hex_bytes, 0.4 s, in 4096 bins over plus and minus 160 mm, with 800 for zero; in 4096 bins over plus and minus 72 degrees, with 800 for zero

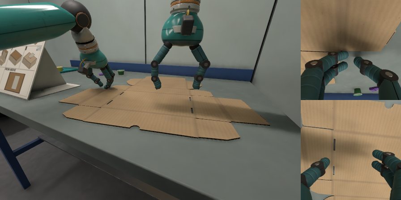R 68 78 311, -2 100 0, -100 -2 7, 79, tips 0 -49 145, 12 48 147, -12 48 147. L -190 129 494, 2 88 47, -98 -7 17, 10, tips 0 14 145, 12 -13 146, -12 -13 147. Base. Head 4 22. Camera 151, 0 38 93, 100 0 0

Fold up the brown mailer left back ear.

8008008008008008005DD80080080080080080080080080099A7727157C881177BD8F800800800800800800800800800800800800800800
